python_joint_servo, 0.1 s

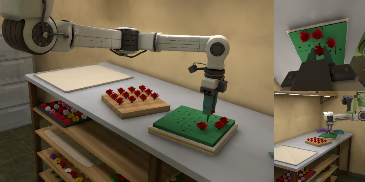R joints -9 81 83 70 -79 -93 19, 837 -279 103, 0 0 -100, -98 -19 0, 28. Torso joints 332. Base. Camera 9 -755 484, 66 67 -33, 73 -69 4
arm.servo_j([-0.158, 1.406, 1.454, 1.226, -1.378, -1.623, 0.327])
arm.gripper.move(0.028)
torso.move(0.332)
base.move(0.000, 0.000, 0.000)

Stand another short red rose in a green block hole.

arm.servo_j([-0.160, 1.396, 1.458, 1.227, -1.369, -1.616, 0.328])
arm.gripper.move(0.027)
